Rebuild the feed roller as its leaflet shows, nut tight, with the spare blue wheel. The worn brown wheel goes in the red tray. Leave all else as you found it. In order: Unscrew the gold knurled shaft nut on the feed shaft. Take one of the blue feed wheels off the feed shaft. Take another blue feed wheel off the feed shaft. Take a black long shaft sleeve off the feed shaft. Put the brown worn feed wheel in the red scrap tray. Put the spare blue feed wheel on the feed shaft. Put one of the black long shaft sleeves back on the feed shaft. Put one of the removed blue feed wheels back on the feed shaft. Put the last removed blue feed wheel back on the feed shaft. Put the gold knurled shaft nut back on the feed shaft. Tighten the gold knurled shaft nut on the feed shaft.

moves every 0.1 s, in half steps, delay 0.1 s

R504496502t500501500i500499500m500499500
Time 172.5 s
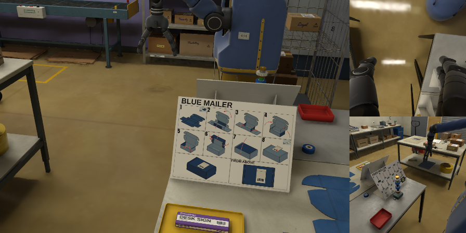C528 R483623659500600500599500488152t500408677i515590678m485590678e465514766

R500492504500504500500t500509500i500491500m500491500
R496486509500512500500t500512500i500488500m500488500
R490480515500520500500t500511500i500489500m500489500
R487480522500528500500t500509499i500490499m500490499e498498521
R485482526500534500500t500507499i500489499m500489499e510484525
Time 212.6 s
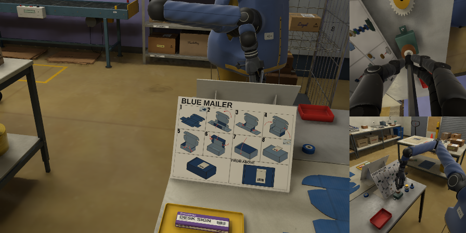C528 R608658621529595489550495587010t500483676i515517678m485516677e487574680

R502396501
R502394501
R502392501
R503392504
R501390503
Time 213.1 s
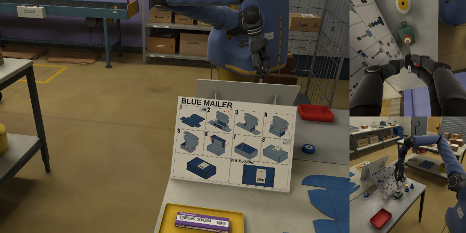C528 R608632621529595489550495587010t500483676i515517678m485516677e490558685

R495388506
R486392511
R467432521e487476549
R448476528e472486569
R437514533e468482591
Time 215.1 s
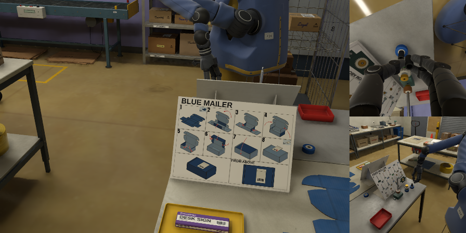C528 R556669648530595489549494587010t500483676i515517678m485515677e472554745

R476568513
R490546506
R498524504
R501508503
hold
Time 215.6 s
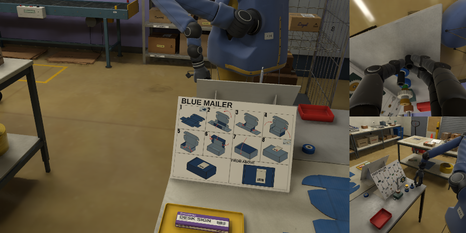C528 R550685651530595489549494587010t500483676i515517678m485515677e471557745

hold
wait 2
R503498499
R504498497
hold
hold
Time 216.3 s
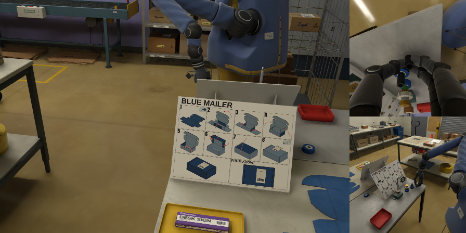C528 R550685651529595489550495587010t500483676i515517678m485515677e471558744

hold
Rt500505498i500495498m500497499
R502496501t500501500i500499500m500499500
Rt500499500i500501500m500501500
Rt500497500i500503500m500503500
Rt500496500i500504500m500504500
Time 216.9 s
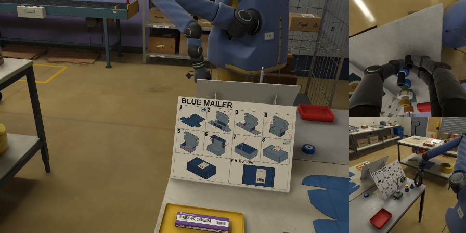C528 R550685650529595489550495587013t500482676i515518678m485516678e471558744

Rt500493500i500506500m500507500
R503496504t500486500i500514500m500515500
R504492506t500482500i500517500m500518500e496508507
R504474504
R504452500m500509500
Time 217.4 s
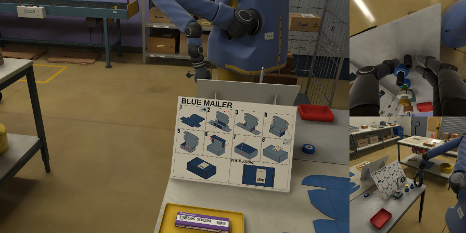C528 R551684651529595489550495587045t500465677i515533678m485533678e471558745

R518434496t500497500
R536428491
R557424484
R572426476
R589446466e502514420
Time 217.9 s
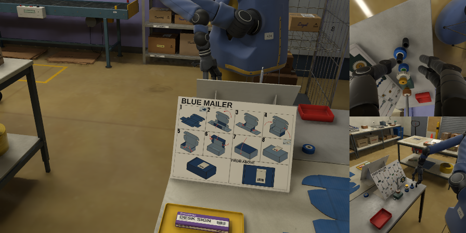C528 R559667649529595489550495587055t500460676i515538678m485538678e473554746

R597470457e503530392
R601496450
R600512447
R600522447
R597528450
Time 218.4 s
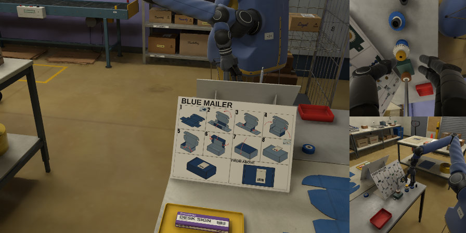C528 R583663636529595489550495587055t500460676i515538678m485539678e475561717

R589532453
R580532457e530588387
R563522467e525578414
R548510475e522560437
R538500479e520548452
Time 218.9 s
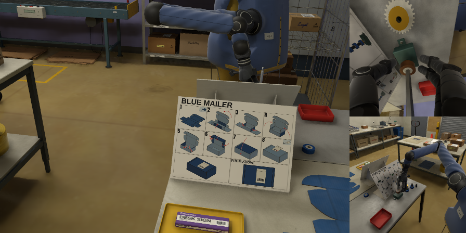C528 R603671625529595490550494587055t500460676i515538678m485539678e482582685

R534498481e520548456
R523498489
hold
R502496501
hold
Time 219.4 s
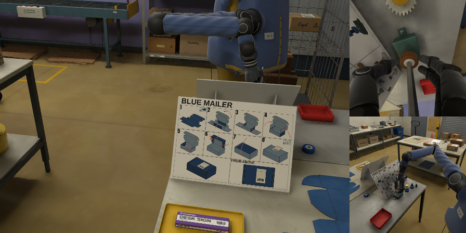C528 R609672621529595489549495587055t500460676i515538678m485539678e486592676

Rt500504500i500496500m500497500
R498498504t500512500i500488500m500489500
R497496505t500512500i500488500
Rt500505500i500499500m500489500
Ri500498499m500501500
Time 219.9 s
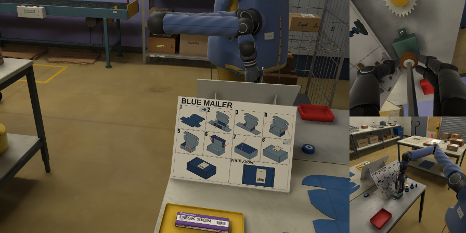C528 R608671621529595489549495587040t500469677i515532679m485531678e486592676

Rt500505498i500495498m500499499
Rt500510497i500491498m500496498
Rt500509497
R501494503i500490498m500493499
R501482503t500508498
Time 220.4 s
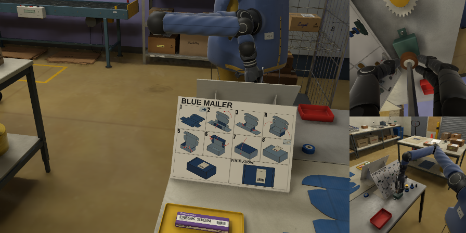C528 R608672621529595489550495587038t500471676i515532678m485531678e486591676

R501464503
R501438503t500509498e500482504
R501420503t500510497i500489497m500493498e502484501
R501424503t500511497e502494496
R501440503m500492498e504506493
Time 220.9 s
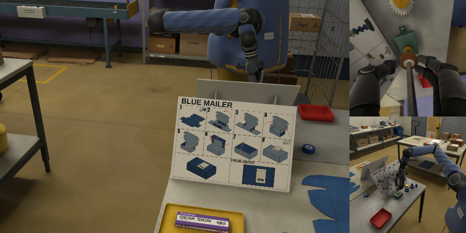C528 R608659621529595489550495587038t500471676i515532678m485530678e486590676

R501450503e504504493
R502450501e504486497
R501446503e501460507
R501442503e498438517
R504436502e498416526
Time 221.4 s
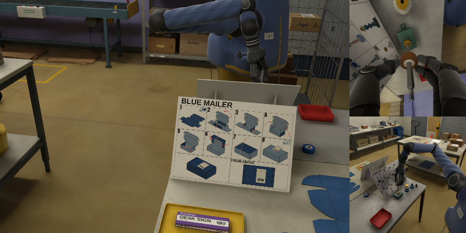C528 R608646621529595489550495587038t500471676i515532678m485530678e488589674

R504426502e503414526
R502410501e505420525
R504400502e507424526
R505392503
R516398504500502500500
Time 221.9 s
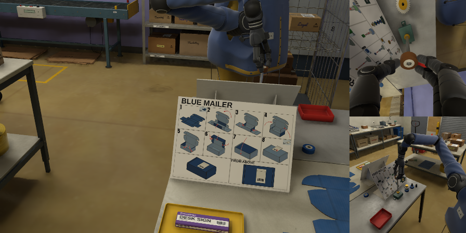C528 R608625621529595489550495587038t500471676i515532678m485530678e490565680

R537416503500508500500
R559436503501512498500e538434495
R579472504501514498500e546452476
R593508502499518497500e554456464
R599536503498518499500e559458458
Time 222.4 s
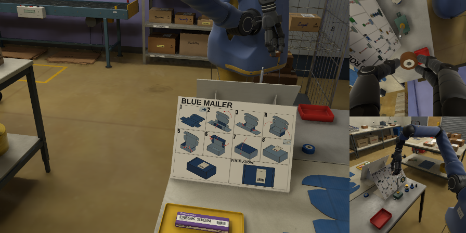C528 R622609621527595487557495582037t500471676i515532678m485530678e500542682

R600552505499518497500e563464455
R593562506499518497500e564476452
R587568505500518496500e565480450
R582574505500516496500e570486445
R580578504499516497500e573490443
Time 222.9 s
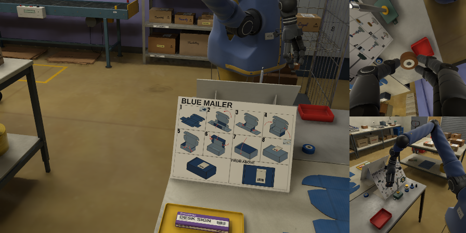C528 R646625621524595482570496571037t500471676i515532678m485530678e521528671

R576584504497516496500e578496443
R572586504499514497500e580500442
R569588505499514497500
R567590504499512497500
R564590505499512497500
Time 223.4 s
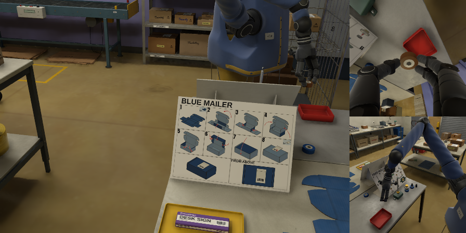C528 R666647621521595479579496561037t500471676i515532678m485530678e546523656

R563590504499512497500
R561592504499514497500
R558590504499512497500
R547572504499510497500e561552445
R530552502499506497500e525566450
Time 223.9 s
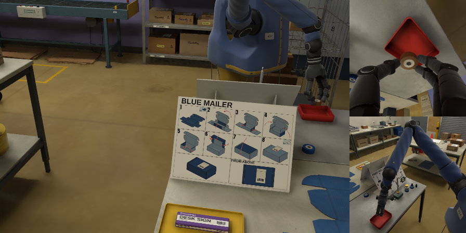C528 R682671622519595477585496552037t500471676i515532678m485530678e574526642

R513528502e499552466
hold
hold
R500498504
hold
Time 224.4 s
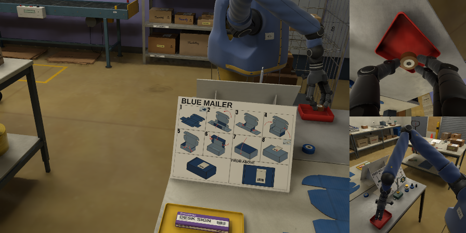C528 R685676622520595476586495551037t500471676i515532678m485530678e578534636

hold
R499498502
R496498503
hold
hold
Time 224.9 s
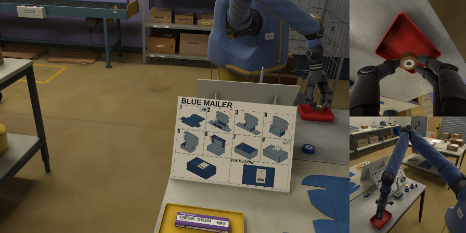C528 R684676622520595476586495551037t500471676i515532678m485530678e578534636

hold
R496496503500506500500
R494498504498512499500
R494508504498512499500
R496522503500508500500
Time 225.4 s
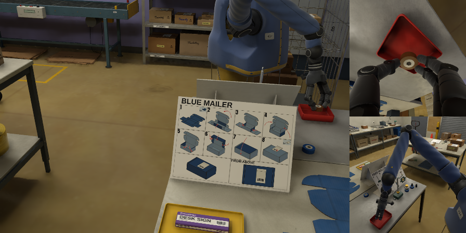C528 R683676622519595475589495546037t500471676i515532678m485530678e578534636

R497534501
R499540502
R501532503
R500520504
hold
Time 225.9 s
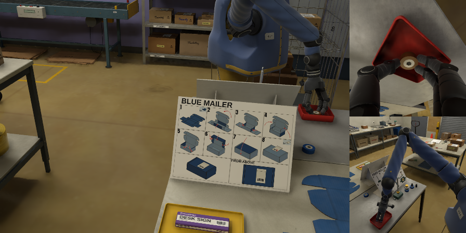C528 R683685622518595475590495544037t500471676i515532678m485530678e582538633

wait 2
Rt500508498i500493499m500494498
Rt500503499i500497499m500498499
Rt500499500i500501500m500501500
R501498503t500498500i500502500m500502500
Rt500497500i500504500m500503500
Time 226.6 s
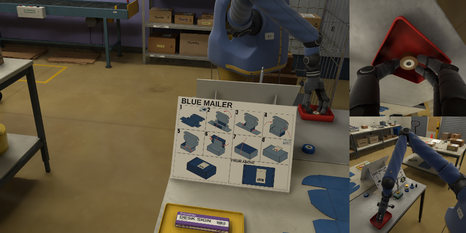C528 R683686622518595475590494544040t500469676i515532678m485531678e582539632

R503494504t500496500i500505500m500505500
R503476504t500486500i500514500m500512500
R502452501t500483500i500516500m500515500
R502424492500504500500i500511500e461490512
R499410479499508502500t500493500i500504500e449500508
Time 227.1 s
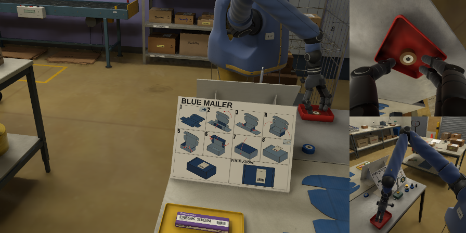C528 R683680622518595475590495544068t500454677i515546678m485544678e580536634

R498418450499518502500e463500506
R497438425499526502500e490494506
R498466405500532500500e509498500
R496490400500534500500e520506492
R494508396499536502500e529516483
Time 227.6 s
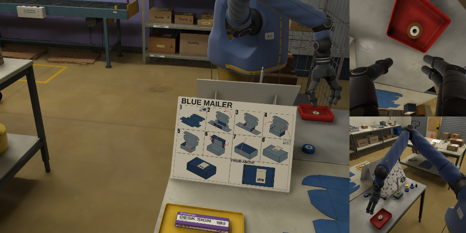C528 R682664604513595472597494525075t500451677i515548678m485548678e574534636

R490514399497536501500e530524479
R481516403497536501500
R470516407497536501500
R462516411497536501500
R453516414497536501500
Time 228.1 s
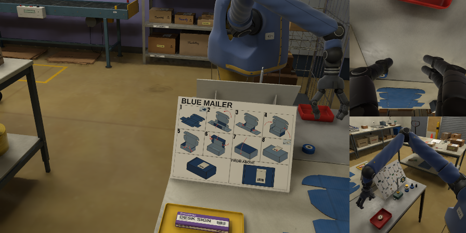C528 R677669578502595470600495493075t500451677i515548678m485548678e581539632

R445516419498536499500
R438516422498536499500
R430516425497536501500e493536483
R428516430497536501500
R427518432497534501500
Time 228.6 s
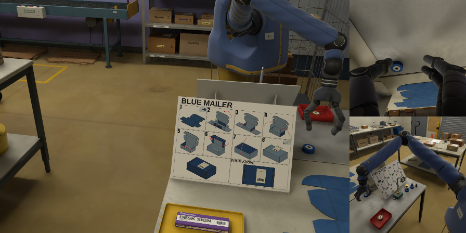C528 R660674557493595470592495461075t500451677i515548678m485548678e581545629

R431520437497532501500
R447518453499524502500
R466514470499516502500
R484506487
R496502500497502501500
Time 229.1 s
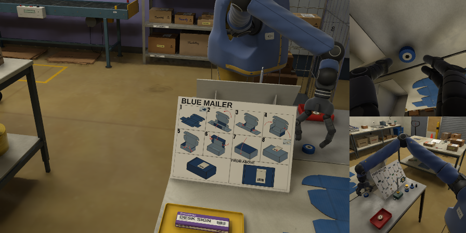C528 R646679544486595473581495442075t500451677i515548678m485548678e579551627

R501496503
R501496503
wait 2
R501496503
R503494504
hold
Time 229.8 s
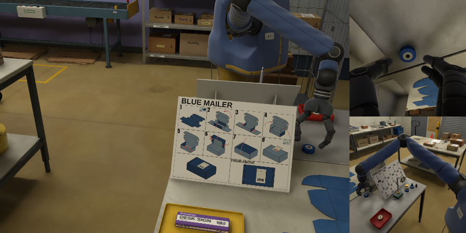C528 R646679544486595472581495442075t500451677i515548678m485548678e579551626

hold
hold
R499514506t500508500i500492500m500492500
R499530511t500512500i500488500m500488500
R500536509t500512500i500488500m500488500
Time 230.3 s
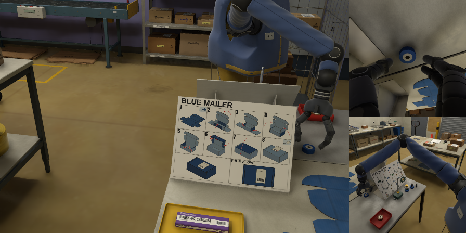C528 R646681544486595472581495442068t500454677i515545678m485545678e579551626

R500528504t500512500i500488500m500488500
R501516503t500512500i500488500m500489500
Rt500502500i500499500m500499500
R498500504t500504498i500497499m500497499
Rt500509497i500493498m500494498
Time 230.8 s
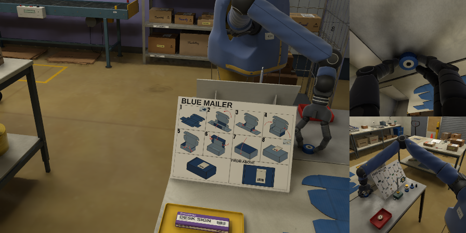C528 R647686545486595472581495442044t500466677i515533678m485533678e580554625

Rt500511497i500491498m500491498
R500496504
R504484513502496501500t500510497i500490498m500491498
R510468525502490501500
R524452550500478500500
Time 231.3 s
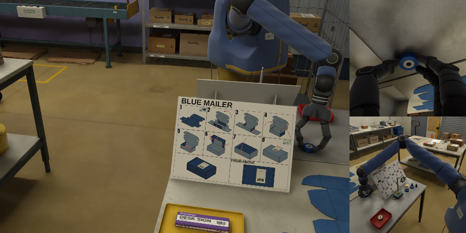C528 R647685546487595472582495443041t500468676i515532677m485532677e579554625

R536446572500468500500e473472518
R543444584500464500500e470472519
R544446587500462500500e474472521
R546448588500460500500e479470521
R545450589502460501500e481472520
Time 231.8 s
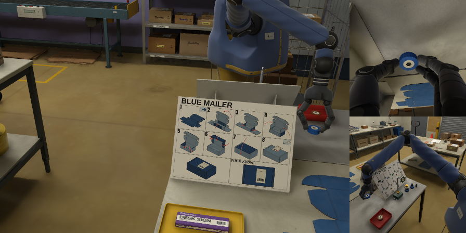C528 R657672565495595468595495470041t500468676i515532677m485532677e572545631

R545450589502462501500e479474519
R545450589502462501500
R544450587503460499500
R540450585503460499500
R527450580501462498500
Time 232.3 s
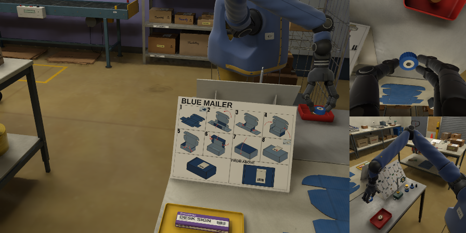C528 R669660587506595469600495505041t500468676i515532677m485532677e568536637

R519450574500462500500
R504450567502460501500
R492450561502460501500
R478450554503460499500e423510524
R465450547503460499500e413520526
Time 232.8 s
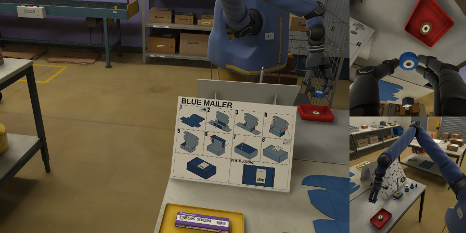C528 R671648605516595473592496539041t500468676i515532677m485532677e558531644

R452450538502462501500e404526530
R439450532500462500500
R424450527502460501500
R413450521502460501500
R407450516502462501500
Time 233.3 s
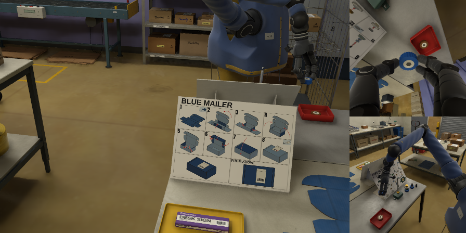C528 R655636614525595481572495569041t500468676i515532677m485532677e533537653

R405450515502462501500
R403450514501462503500e408576537
R403450514501462503500
R403454514501462503500
R408458514501462503500
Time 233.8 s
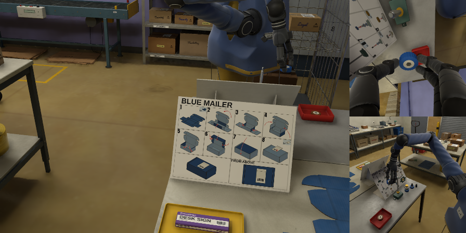C528 R631624618531595490544495590041t500468676i515532677m485532677e506556664

R425470512501470503500e462536528
R444480510501478503500e472504533
R455486509500482504500e479482537
R458488508500482504500e479480537
R461498507501484503500e480492530
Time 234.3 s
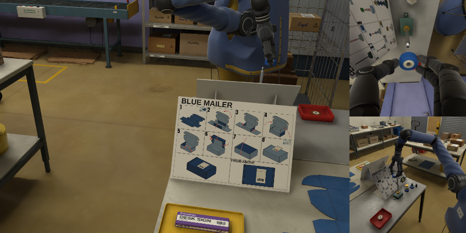C528 R614619621532595498521495598041t500468676i515532677m485532677e496564673

R466512505502488501500e479506525
R478516504499492502500e486508515
R491506504499496502500e495504506
R500498504
hold
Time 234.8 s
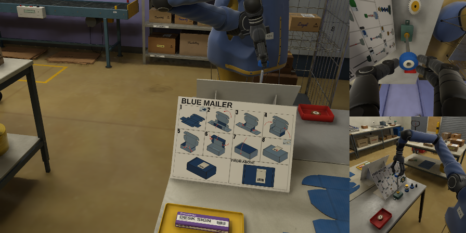C528 R608621621532595501513495599041t500468676i515532677m485532677e492562679

hold
R501504503e497506501
R501512503e496506503
R503520504e496506503
R503522504e493508505
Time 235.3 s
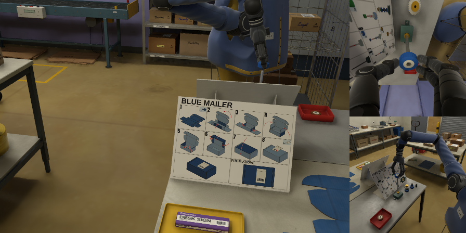C528 R608623621531595501513495599041t500468676i515532677m485532677e492562679

R501520503e493508505
R499516502e494504508
R501510503e495502506
hold
hold
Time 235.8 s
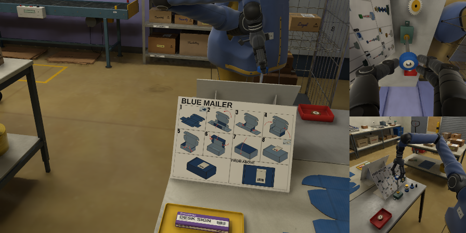C528 R608628621531595501513495599041t500468676i515532677m485532677e491560681

hold
R501518503e497502505
R501540503e496492512
R501562503e496484516
R501576503e494500508
